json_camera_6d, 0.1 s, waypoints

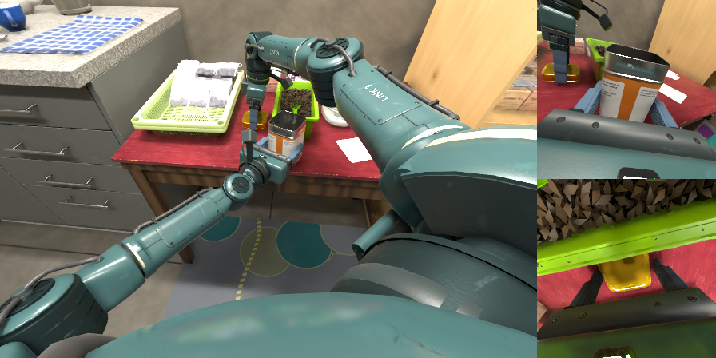R -42 -196 744, -11 68 73, -10 72 -69, 88. L 42 -91 597, 52 -56 64, 85 38 -35, 74. Camera 418, 0 -69 -72
{"right": {"position": [-0.042, -0.196, 0.744], "rotation": [0.989, 0.148, 0.010, -0.101, 0.721, -0.686], "gripper": 0.088}, "left": {"position": [0.042, -0.091, 0.597], "rotation": [0.045, -0.734, -0.678, 0.854, 0.380, -0.354], "gripper": 0.074}}

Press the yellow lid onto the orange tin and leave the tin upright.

{"right": {"position": [-0.042, -0.196, 0.744], "rotation": [0.989, 0.146, 0.013, -0.097, 0.720, -0.687], "gripper": 0.048}, "left": {"position": [0.041, -0.091, 0.596], "rotation": [0.042, -0.734, -0.678, 0.853, 0.380, -0.359], "gripper": 0.068}}
